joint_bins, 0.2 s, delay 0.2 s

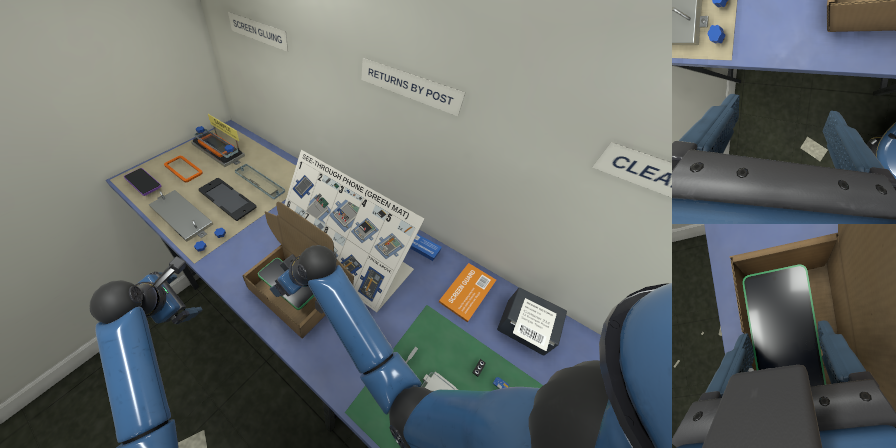R joints -19 10 100 8 -79 -14, 569 -19 107, 45 29 -85, 55 -84 0, 74. L joints 9 9 107 15 -87 110, 580 235 129, 50 -18 -85, -80 -47 -37, 94. Torso joints 758. Base. Camera 106 -21 829, 64 -18 -75, -27 -96 0

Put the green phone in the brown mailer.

131 127 119 130 137 123 173 128 128 128 128 128 128 255 128 128 128 128
